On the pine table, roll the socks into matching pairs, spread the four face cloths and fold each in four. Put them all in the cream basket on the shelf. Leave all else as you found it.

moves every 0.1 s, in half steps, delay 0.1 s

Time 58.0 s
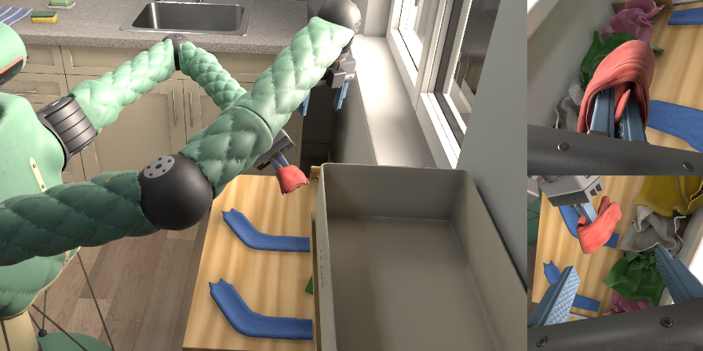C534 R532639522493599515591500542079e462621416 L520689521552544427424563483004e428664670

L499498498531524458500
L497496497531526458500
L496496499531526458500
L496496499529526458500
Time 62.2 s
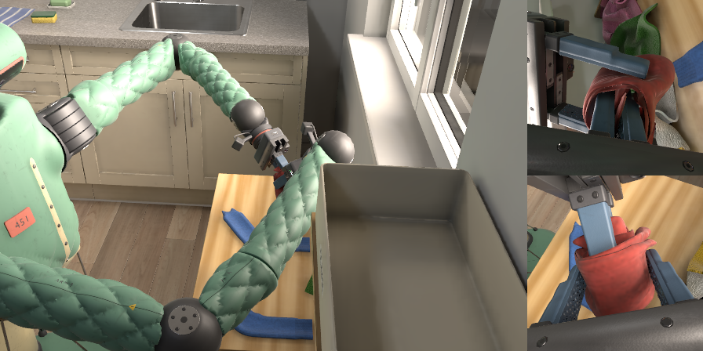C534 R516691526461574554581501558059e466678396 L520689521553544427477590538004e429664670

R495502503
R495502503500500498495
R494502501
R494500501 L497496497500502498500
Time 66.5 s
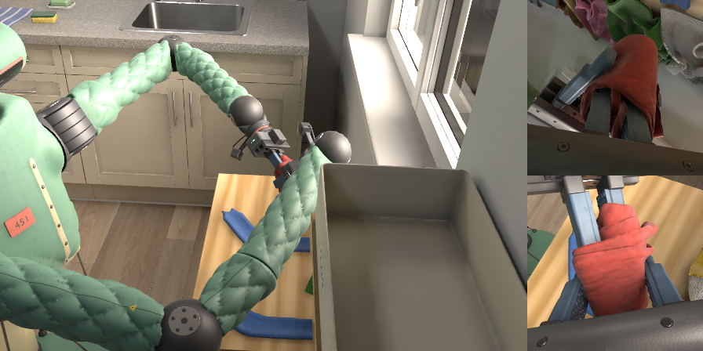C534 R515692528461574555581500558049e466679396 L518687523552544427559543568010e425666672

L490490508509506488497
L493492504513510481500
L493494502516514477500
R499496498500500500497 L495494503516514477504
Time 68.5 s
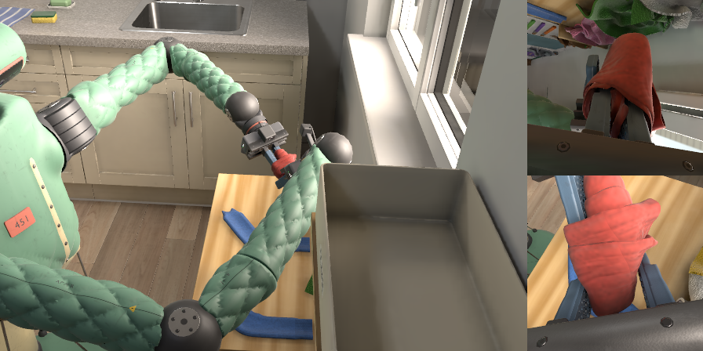C534 R516693527461574555581500558042e466679396 L516686526552544427584486552010e421668673

L499496498503502495500
hold
hold
hold
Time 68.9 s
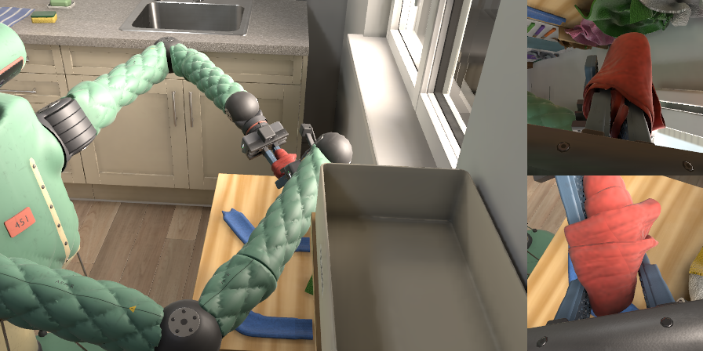C534 R516693527461574555581500558042e466679396 L516685526553544427584483551009e422668673

hold
hold
hold
R496496501
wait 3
R499496498500500500507 L496496499497498505500
R500496500500500500514 L498496500493494511500
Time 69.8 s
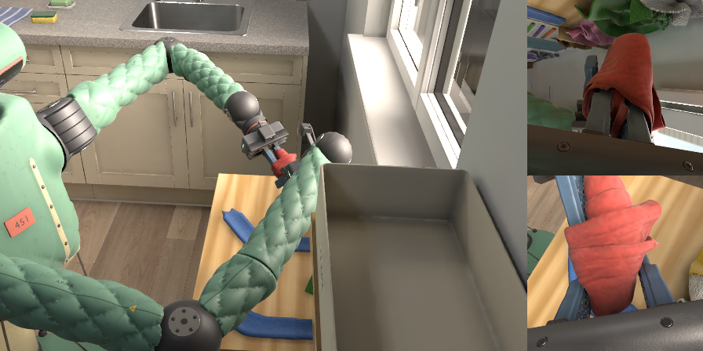C534 R516693527461574555581500558042e466679396 L516685526553544427584483551009e421668673

L498498500490492514500
R500498500499500498500 L498498500488492514500
R499498498497500497500 L496496499487490518500
R498498500495500495497 L497496497485486521500
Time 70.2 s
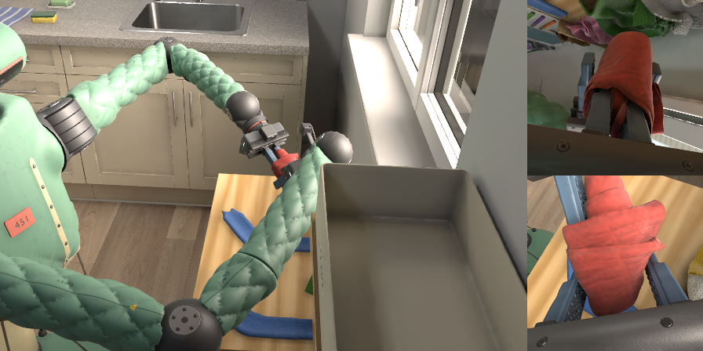C534 R516693527461575554581500558056e467679396 L516686526552544427582496556010e421668673

R498498500493500494500 L497496497484486523500
R498498500491500494496 L499498498484486523500
R498496500491500494500 L498496500482486524500
R498498500493500494500 L496496499482486524500
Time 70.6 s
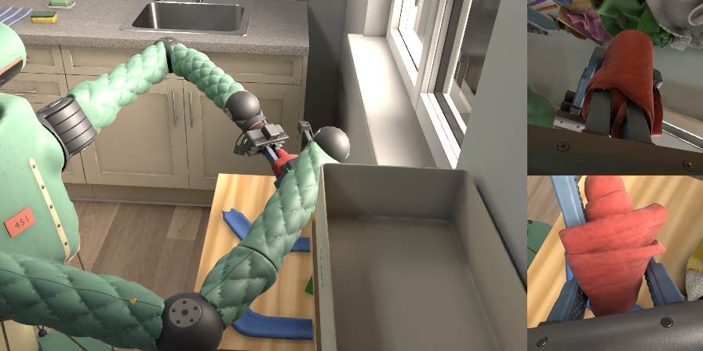C534 R516693528464579550581500558052e467676397 L516685526552544427575516564010e421668673

R497498497493500494500 L496496499484486523500
R497498497491500494500 L497498497484486523500
R499496498491500494500 L499496498484486523500
R498496500493500494500 L499496498484486523500
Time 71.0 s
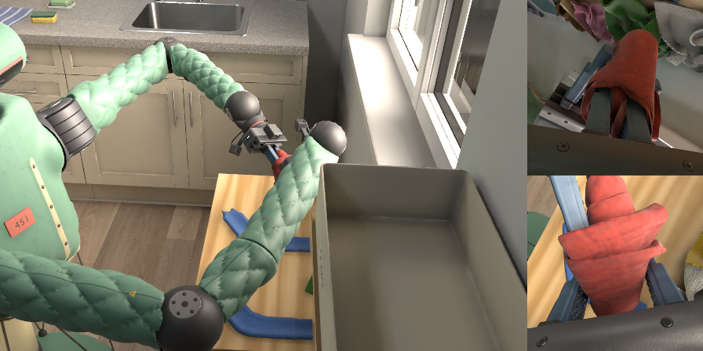C534 R516693527468584545581500558052e467671398 L516685526552544427562539568010e421668673

L499496498490492514500
hold
hold
R499498498500500500490
hold
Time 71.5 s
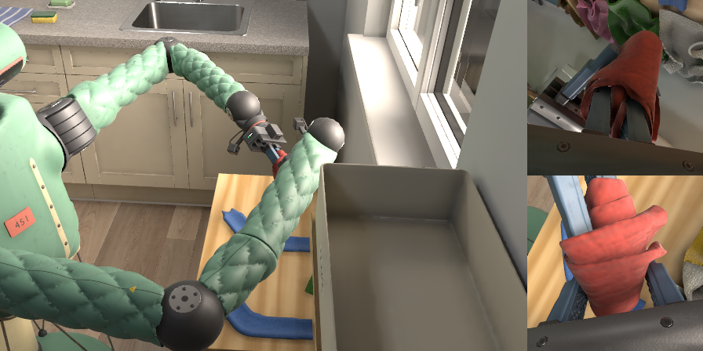C534 R516693527469585543581500558052e467670398 L516685526552544427557546568010e421668673

R496498499
R496496501500500500497
hold
L497498497
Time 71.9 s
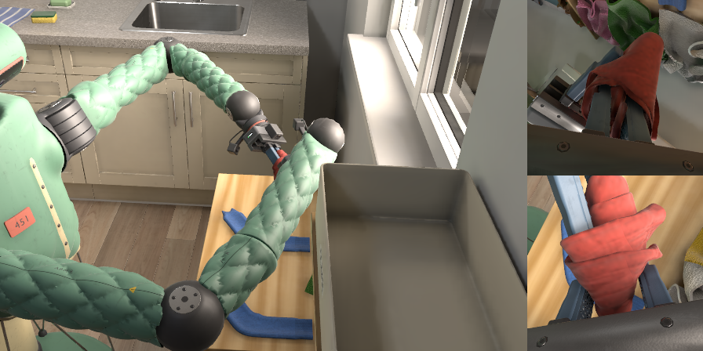C534 R516693527469585543581500558039e467670398 L516685526552544427557546568009e421668673

R498496500500500500492
hold
R496496501500500500497
hold
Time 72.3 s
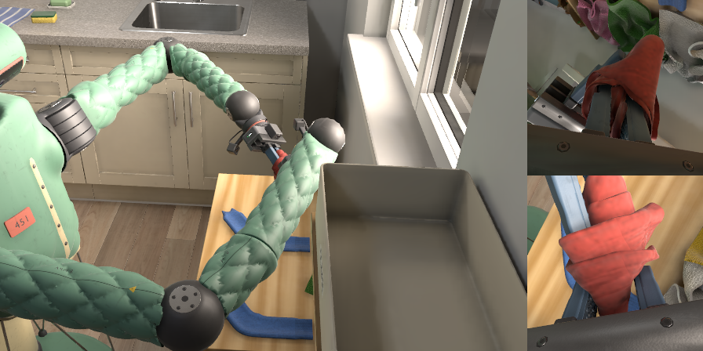C534 R516693527469585543581500558032e467670398 L516685526552544427557546568009e421668673

hold
R496496501500500500492
hold
R496496501500500500497
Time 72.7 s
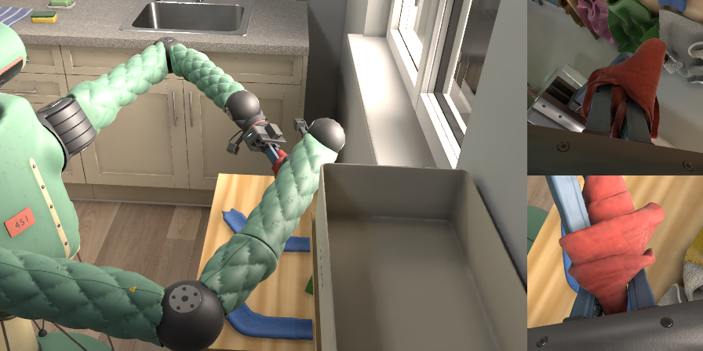C534 R516693527469585543581501558022e467670398 L516685526552544427557546568009e421668673

hold
R496494501500500498490
hold
hold
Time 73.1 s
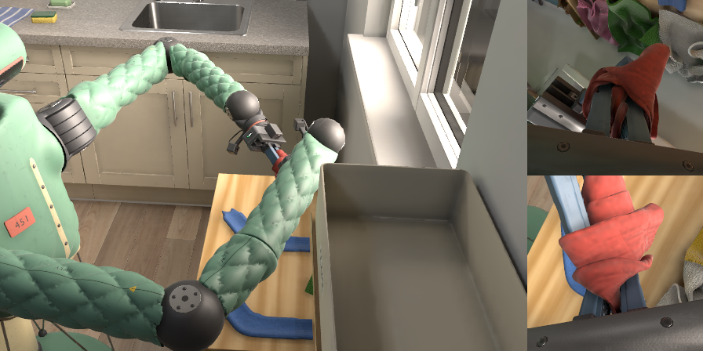C534 R516694527469585543581500558009e467670398 L516685526552544427557546568009e421668673

hold
R498496501
hold
L499498498495496505500
L496496499488490516500
L494494501484486523500
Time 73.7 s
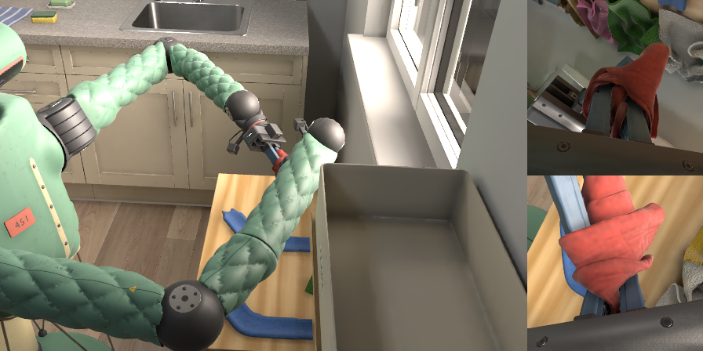C534 R517694527469585543581500558009e467670398 L516685527552544427556547568009e421668673

L493494504484486525500
L490494506487490518500
L492494506
L493494502500500500500
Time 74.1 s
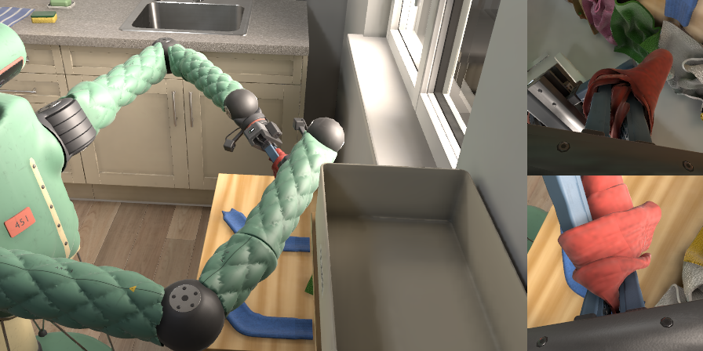C534 R516693528469585543581500558009e467670398 L515685528552544427541563567010e419669674

hold
hold
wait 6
R496496499500500500514
hold
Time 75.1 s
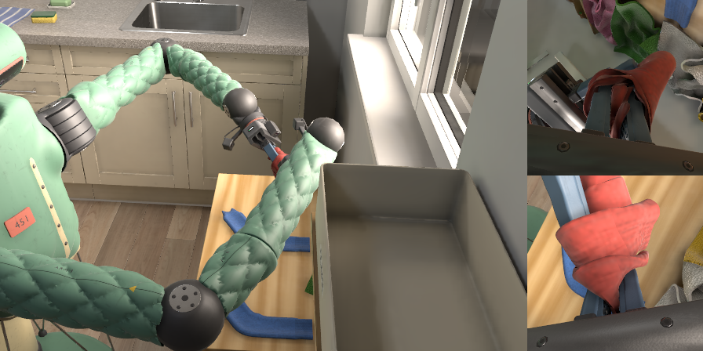C534 R516693528469585543581500558009e467670398 L515684528552544427541562567010e418669674

hold
hold
R498496500500500500514
hold
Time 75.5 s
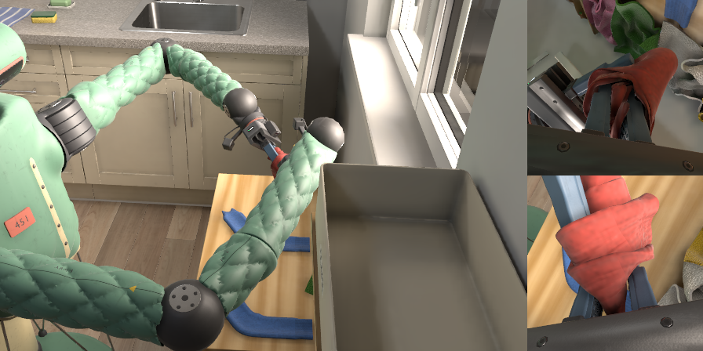C534 R516693528469585543581500558023e467670398 L515684528552544427541562567010e418669674

hold
hold
R497496497500500500514
hold
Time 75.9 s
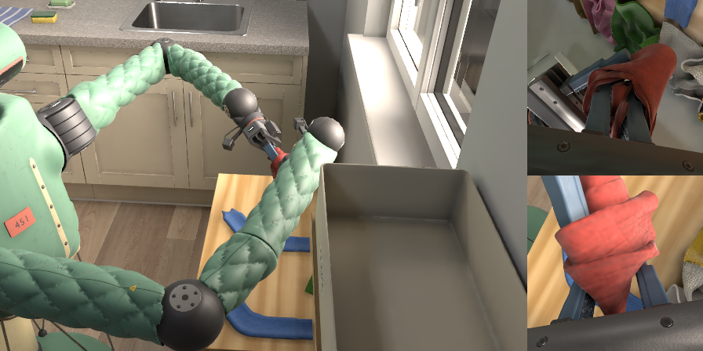C534 R516693528469585543581500558047e467670398 L515684528552544427541562567010e418669674

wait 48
R498498500500500498513
R498496500
R499496498
hold
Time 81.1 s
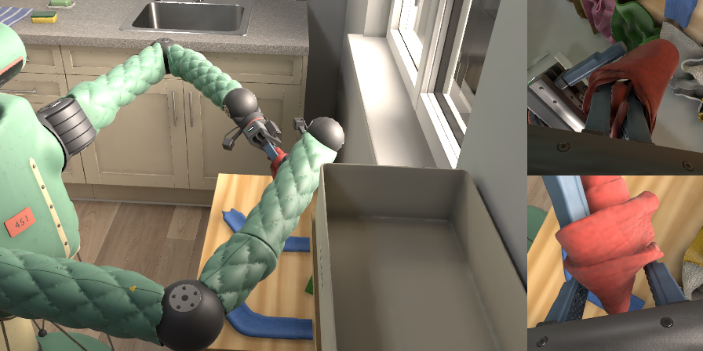C534 R516693528469585543581500558064e467670398 L515684528552544427541562567010e418669674

R499492496500500500503
R505484489
R512470478
R518458469
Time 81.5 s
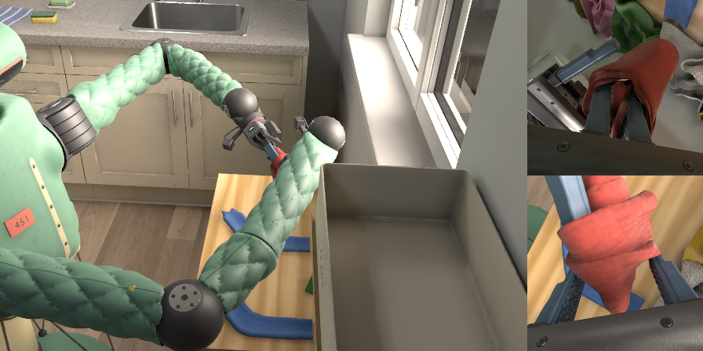C534 R517691526469585543581500558067e467668397 L515684528552544427541562567010e419669674

R524448463500500500505 L499498498497496503500
R526442459 L499500498489488512500
R521450464 L501502496483480520500
R515460473 L501502496480478522500
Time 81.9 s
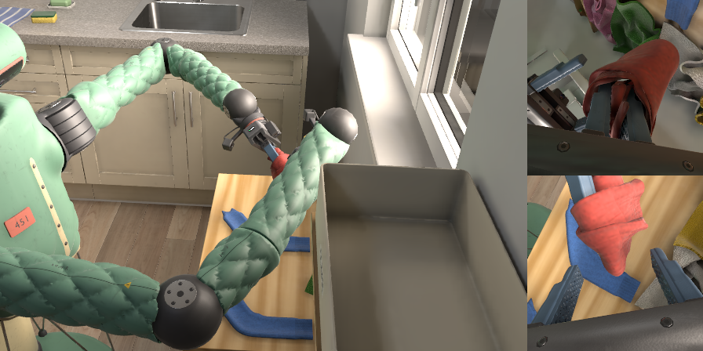C534 R523681519469585543581500558072e467663395 L515685528554543428534568565010e419669674

R508470483 L501502496480478522500
R502482492499498498500 L501502496478480521500
R499490498497496497503 L501502496478480523500
R496492501497496497500 L501502496478480523500
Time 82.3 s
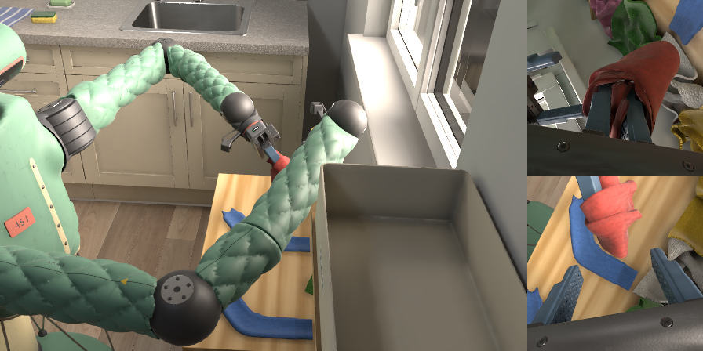C534 R525677516469585542581500559072e466661395 L516686528557542430515579559010e419669674

R496492501497496497500 L501502496478480521500
L501502496476480521500
R496494501497498497500 L501502496476480521500
R494494501497496497500 L501502496476482521500
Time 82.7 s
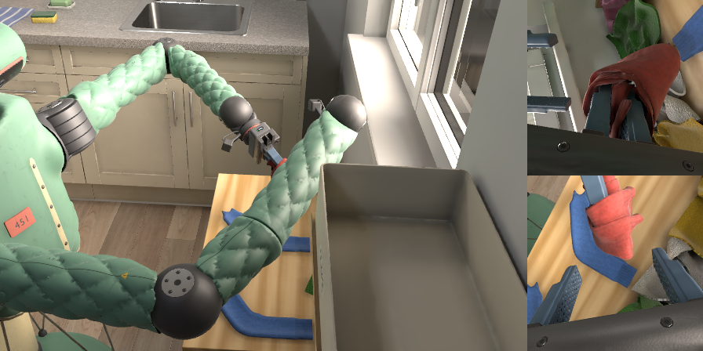C534 R525676516470587540579500561075e467659396 L516687527561540431493589545010e420669674

R493492502497496497500 L499502496476482521500
R493494502497496497500 L499502496476484521500
R493494504 L501500494474484521500
R493494504499496496500 L501500496474484521500
